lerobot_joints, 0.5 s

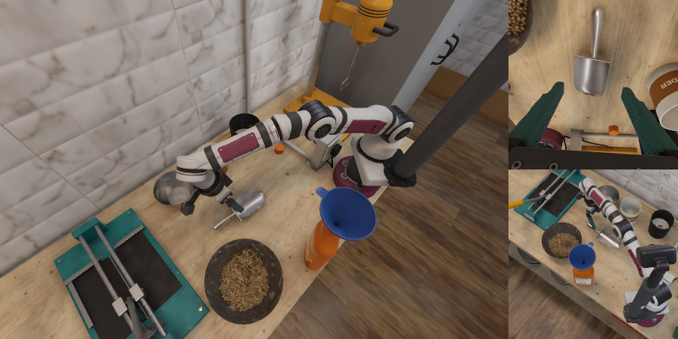R joints -22 64 40 -46 117 122, 459 158 132, -25 -23 -94, 67 -75 0, 80. Camera 398 493 749, -1 -58 -81, -100 0 2
{"j1.pos": -22.3, "j2.pos": 63.5, "j3.pos": 39.9, "j4.pos": -45.8, "j5.pos": 116.8, "j6.pos": 122.0, "grip.pos": 100}

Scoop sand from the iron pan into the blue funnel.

{"j1.pos": -22.1, "j2.pos": 62.8, "j3.pos": 40.1, "j4.pos": -46.3, "j5.pos": 118.3, "j6.pos": 120.8, "grip.pos": 100}
